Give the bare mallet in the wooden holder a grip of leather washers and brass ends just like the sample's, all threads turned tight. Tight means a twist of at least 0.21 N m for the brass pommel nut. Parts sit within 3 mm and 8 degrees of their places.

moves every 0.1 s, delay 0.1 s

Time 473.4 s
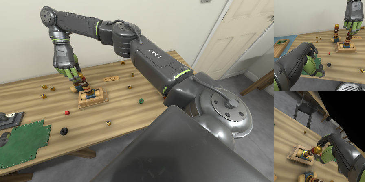C553 R432585332500600500521500402032t515523624i523571625m506569625r490541566l479539560e492543332 L405577269529592527567500426029t516484607i516423608m506456574r490460566l479461559e385547166 E459553

Rt500504500i500496500m500495500
Rt500501499i501500500m500499499
Rt500507498i500498499m500497498r500500499l500500499
Rt501512497i499495499m500494498r500500497l500500497
Rt501514497i499493499m500493498
R502499500500516500500r500500497l501500497
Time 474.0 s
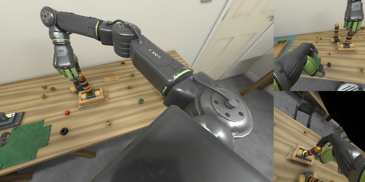C553 R432585332500600500521500402025t515527624i524568625m506566625r490541565l479539558e492543332 L405577269529592527567500426029t516484607i516423608m506456574r490460566l479461559e385547166 E459553

R502499501501539500500t501513497i499493498m500492497r500500497e539499525
R503499501500552500500m500493498l501501498
R503499501500555500500r500500497l500501498e556497524
R503500501500555500500
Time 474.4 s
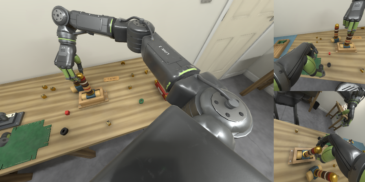C553 R432585333500600501473501404024t514527624i524567625m506565625r490540561l479540555e507543341 L405577269529592527567500426029t516484607i516423608m506456574r490460566l479461559e385547166 E459553

R502500500500554501500t504513497r500501497l500500498e548487511
R502499500500550501500e538476504
R503500500500544500500m499492497r500501498l500501498
R502500500500540500500e516469495
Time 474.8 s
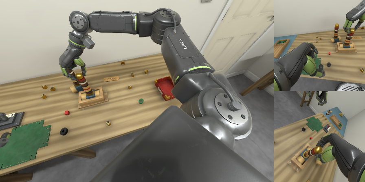C553 R432585333500600500413500451024t514527624i524567625m507566626r490541558l479540553e526536346 L405577269529592527567500426029t516484607i516423608m506456574r490460566l479461559e384547166 E459553

R502500500500539500500
R502499499501538500500r499501499l500501499
R502500499501537500500
R502500499500538500500e488486493
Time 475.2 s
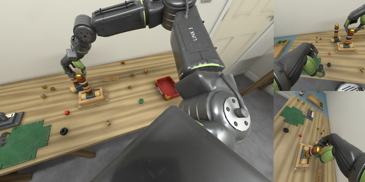C553 R433585333500600500400500508024t515527624i524568625m506565625r490542557l478542551e531523343 L405577269529592527567500426029t516484607i516423608m506456574r490460566l479461559e384547166 E459553

R502500499500541500500e483503498
R501500499500544500500e474505497
R501500499500550499500
R501500499501554499500
